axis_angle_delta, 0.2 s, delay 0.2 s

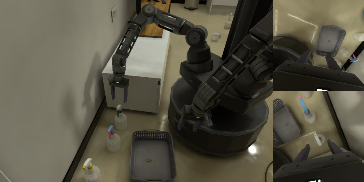R 525 -336 256, 14 10 -98, 58 -81 0, 72. L 414 129 360, 1 -22 -98, 80 -59 13, 62. Camera 927 495 1072, -42 -65 -64, -83 55 -2

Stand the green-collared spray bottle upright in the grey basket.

right position: 0.5 0.4 -6.5; rotation: 0.06 0.17 -0.98 1.4; gripper: 6.5
left position: 0.0 0.0 0.0
